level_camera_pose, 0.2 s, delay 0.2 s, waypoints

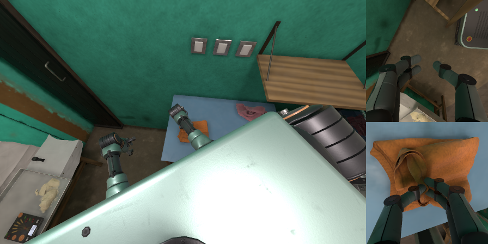R 42 810 374, 34 94 -1, 94 -34 -1, 0, tips 0 -10 145, 12 3 145, -12 2 146. L -342 799 234, 1 99 17, 46 14 -88, 21, tips 0 20 145, 12 -19 147, -12 -19 147. Base. Head -28 62. Camera 868, 0 88 47, 100 0 0
R511703344534594499594466499000t500500500i500500500m500500500 L415700308501599517546514412021t500500500i500500500m500500500 B500500500 E500500

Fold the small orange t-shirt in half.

R510707344533595499595467499000t500522488i500485492m500483491 L415700309501599516545514412021t500500501 E501500
